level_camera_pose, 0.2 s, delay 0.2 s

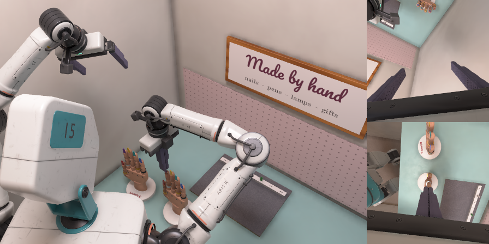R -118 869 722, 0 100 0, 66 0 75, 1. L -280 551 862, 15 82 55, -99 15 4, 128. Base. Camera 1930, -4 68 73, 100 6 0
R471717430500600500566500575001 L430638465515582555401515504128 B500500500

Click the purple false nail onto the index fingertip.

R471721430500600500566500575000 L430638466
